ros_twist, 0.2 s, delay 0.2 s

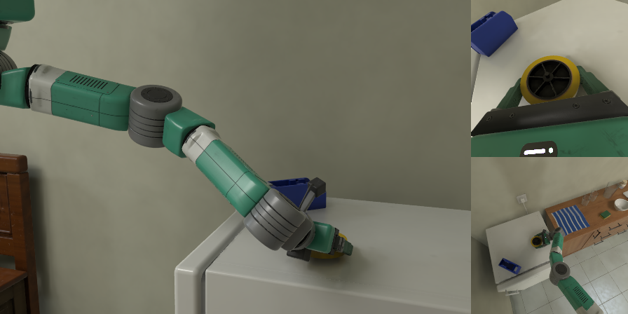R 519 444 21, -22 85 -47, 97 25 0, 99. Base. Camera 1053 -274 370, -72 66 -20, 67 74 1

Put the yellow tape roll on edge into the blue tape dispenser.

twist: {linear: {x: -0.007, y: 0.008, z: 0.120}, angular: {x: -0.28, y: -0.30, z: 0.16}}
gripper: {position: 0.089}
cmd_vel: {linear: {x: 0.000, y: 0.000}, angular: {z: 0.00}}
